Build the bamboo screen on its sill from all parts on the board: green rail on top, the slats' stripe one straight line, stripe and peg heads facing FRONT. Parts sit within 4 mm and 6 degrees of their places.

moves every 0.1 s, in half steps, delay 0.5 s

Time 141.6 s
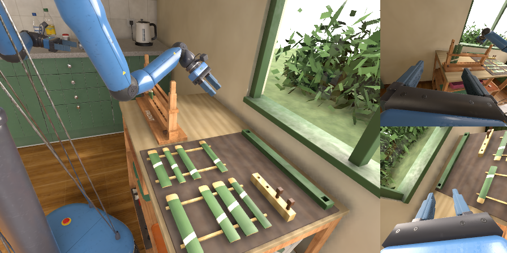C531 R535591473572565476449526418044e446573426 L340576571599514510510500400094e312566492

R528516401499520506500
R526520400499522506500
R521522400498522505500
R517524400498522505500
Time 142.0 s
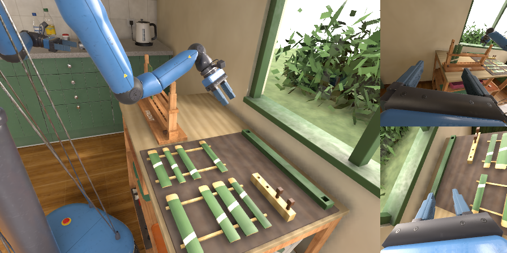C531 R546593453562572470437523426044e451573420 L340576571599514510510500400094e312566492

R513528398497522507500
R513532400497522507500
R512534402499520508500
R509538403498518510500
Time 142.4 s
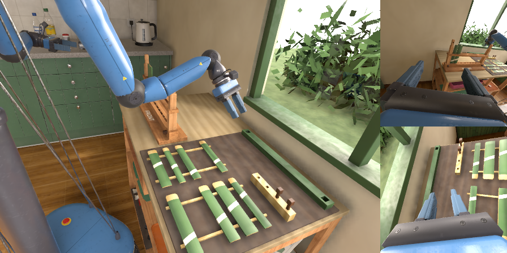C531 R552597431552576461425520437037e454573415 L340576571599514510510500400094e312566492

R508542405499516511500
R509544407501512512500
R508546409503510512500
R509550412505508513500
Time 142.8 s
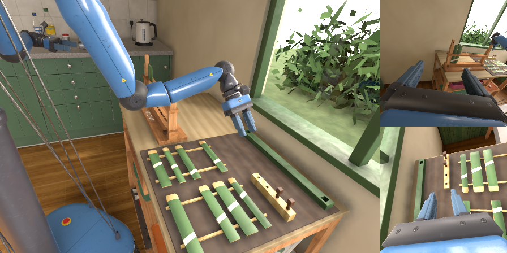C531 R556604408541577452414515451037e458573410 L340576571599514510510500400094e312566492

R511552413509504513500
R512554415514500513500
R512554420518498513500
R514548425522496510500
